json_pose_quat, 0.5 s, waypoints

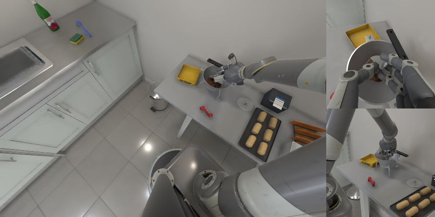R 574 336 1007, 27 56 -78, 96 -25 15, 14, tips 0 -17 175, 30 6 176, 0 20 178, -30 5 176. Camera -19 202 1576, 29 32 -90, 74 -67 0
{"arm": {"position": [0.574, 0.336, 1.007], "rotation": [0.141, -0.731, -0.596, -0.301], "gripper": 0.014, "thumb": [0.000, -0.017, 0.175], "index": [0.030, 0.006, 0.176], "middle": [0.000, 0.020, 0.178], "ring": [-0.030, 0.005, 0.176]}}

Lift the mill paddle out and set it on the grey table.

{"arm": {"position": [0.541, 0.282, 1.077], "gripper": 0.000, "thumb": [0.000, -0.012, 0.173], "middle": [0.000, 0.013, 0.176], "ring": [-0.030, 0.004, 0.176]}}
